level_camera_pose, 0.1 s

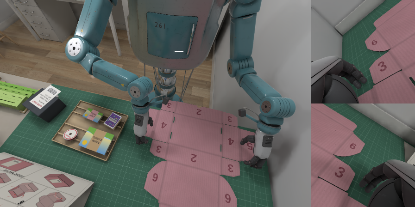R -25 588 209, 23 97 10, -36 18 -92, 57, tips 15 11 124, 22 83 125, 4 83 125. L 373 591 126, -3 100 2, 3 -2 100, 60, tips 15 -10 125, 21 -85 126, 4 -85 126. Base. Camera 630, 1 86 52, 100 -1 0
R494647302523597510464518408057t500500500i500500500m500500500 L593648282497600502503498600060t500500500i500500500m500500500 B500500500

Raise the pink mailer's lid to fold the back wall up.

R493645301539592508457526414060t500499500i500501500m500501500 L591645286494600495516506599091t500518500i500485500m500483500
